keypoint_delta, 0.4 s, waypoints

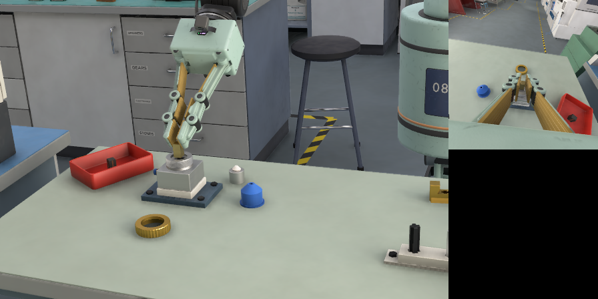R -115 486 1278, -29 59 -75, -93 0 36, 13. Camera 608, -2 38 92, 100 6 0

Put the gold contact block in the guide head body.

R500507500496499502504499499
